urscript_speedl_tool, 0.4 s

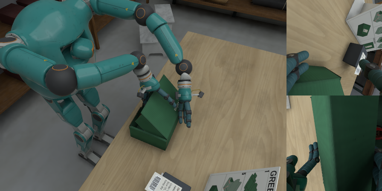R 61 730 588, 40 89 -22, -79 46 40, 126, tips 0 -75 146, 12 68 149, -12 69 149. L 173 760 512, 3 67 -74, 2 -74 -67, 89, tips 0 53 146, 12 -52 147, -12 -54 146. Base. Camera 1674, -1 75 66, 100 1 0

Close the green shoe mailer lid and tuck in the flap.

speedl(in_tool([0.001, 0.020, -0.082, -0.54, 0.00, 0.01]), a=5) # right
rq_move(1) # right
set_thumb([0.000, 0.000, 0.000]) # right
set_index([0.000, 0.019, -0.006]) # right
set_middle([0.000, 0.010, -0.004]) # right
speedl(in_tool([0.000, 0.000, 0.000, 0.00, 0.00, 0.00]), a=5) # left
rq_move(67) # left
set_thumb([0.000, 0.000, 0.000]) # left
set_index([0.000, 0.000, 0.000]) # left
set_middle([0.000, 0.003, 0.002]) # left
set_base([0.000, 0.000, 0.000])
